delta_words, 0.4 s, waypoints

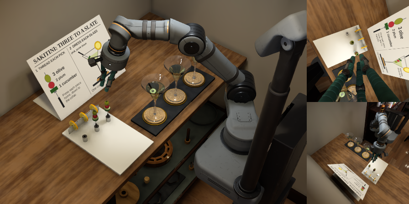R -171 1124 1154, -26 96 8, -92 -27 28, 18. Camera 1369, 1 73 69, 100 -1 0

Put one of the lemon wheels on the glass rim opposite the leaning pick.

R left 106 down 94 near 37 tipaway 6 ccw 7 tipright 4
